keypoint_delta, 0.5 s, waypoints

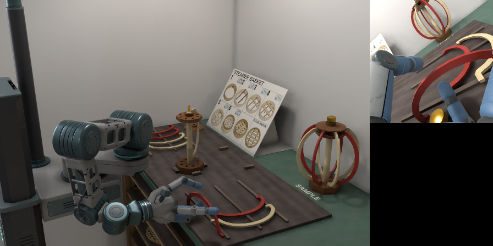R 27 669 1176, 89 1 47, 5 99 -11, 38, tips 0 -29 157, 119 0 143, 0 28 157, -120 0 142. Base. Camera 753, -1 35 94, 100 2 0

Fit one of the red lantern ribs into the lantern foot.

R500472500506547503483554492t500500500i506500495m500503501r496500497 B500500500
